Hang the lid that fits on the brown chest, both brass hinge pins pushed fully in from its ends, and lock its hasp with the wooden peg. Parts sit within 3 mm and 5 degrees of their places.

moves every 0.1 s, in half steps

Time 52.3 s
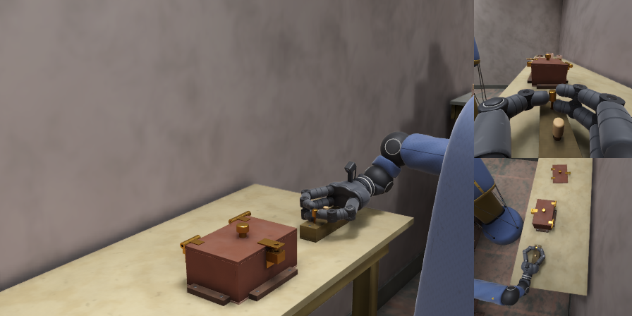C516 R542630581428509431431500572007t500482658i515514660m485511661e680606557

Rt500505498i500496498m500497497
Rt500509496i500493497m500494496
Rt500510494i500491496m500491495
R498496498t500509495
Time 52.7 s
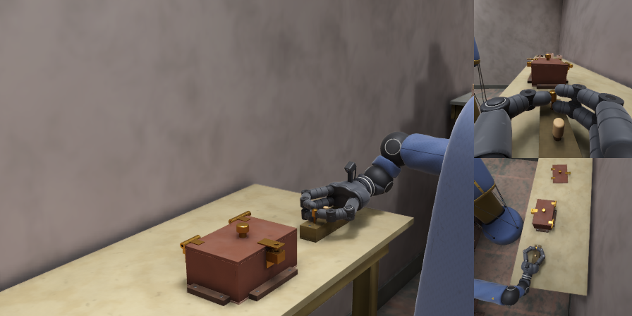C516 R542630581428509431431500572003t500485657i515512659m485510660e680606557

R498490498i500491496
R498480498t500509496m500492496
R501470496t500506497i500493497m500495498
R499462496
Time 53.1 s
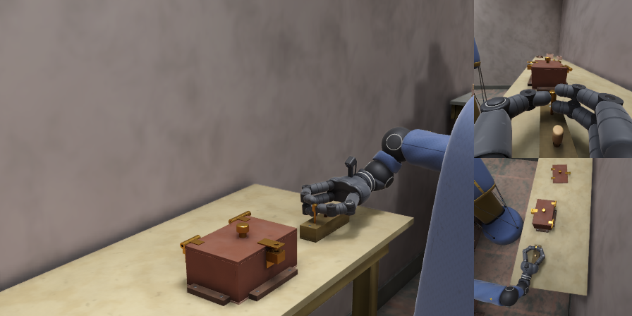C516 R542626581428509431431501572002t500485658i515512660m485509659e681605557

R498456498
R497464497m500496498
R499482496
hold
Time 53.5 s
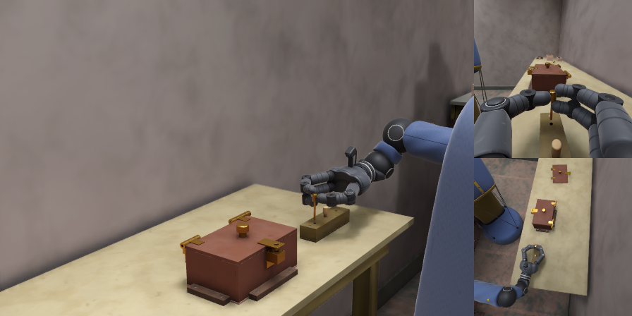C516 R542621581428509431431501572002t500485658i515512660m485509659e682604557

hold
hold
hold
R492472492502500498500
R480446481507502497500
